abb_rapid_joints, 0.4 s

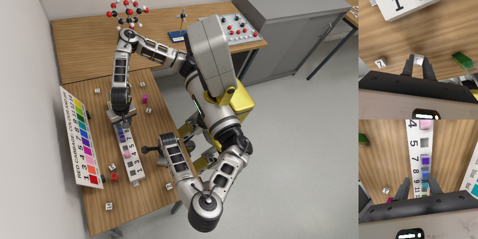R joints 108 33 -101 107 -76 84 -29, 409 -99 103, 0 0 -100, 98 18 1, 44. L joints 113 35 -114 135 -84 69 -116, 287 105 41, 0 0 -100, -52 -86 0, 23. Torso joints 303. Base. Camera 461 401 950, -30 -45 -84, -92 38 13
T_ROB_R: MoveAbsJ [107.7,32.9,-100.9,106.8,-76.3,84.4,-28.5], vmax, fine, tool0;
T_ROB_R: g_MoveTo 44.4;
T_ROB_L: MoveAbsJ [112.8,34.7,-114.2,134.6,-83.9,69.4,-116.3], vmax, fine, tool0;
T_ROB_L: g_MoveTo 22.7;
Set_torso [303.4];
Set_base [0.0,0.0,0.0];

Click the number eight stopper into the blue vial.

T_ROB_R: MoveAbsJ [109.3,53.8,-100.4,124.2,-77.8,87.8,-57.5], vmax, fine, tool0;
T_ROB_L: MoveAbsJ [117.1,20.7,-105.8,116.0,-68.9,74.8,-112.7], vmax, fine, tool0;
T_ROB_L: g_MoveTo 12.4;
